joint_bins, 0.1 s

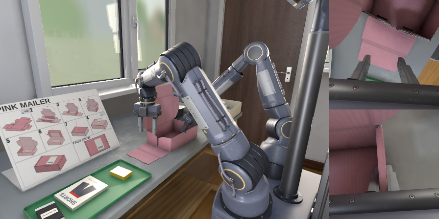R joints -36 33 -27 112 -41 14 45, 530 -121 20, 53 4 -85, 7 -100 0, 9. L joints -2 29 15 85 -28 74 -44, 500 171 108, 1 0 -100, -93 -36 -1, 54. Torso joints 363. Base. Camera -133 734 447, 66 -70 -28, -72 -69 1

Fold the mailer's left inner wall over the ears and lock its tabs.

128 128 128 128 128 128 128 0 131 126 121 130 131 124 147 46 128 128 128 128
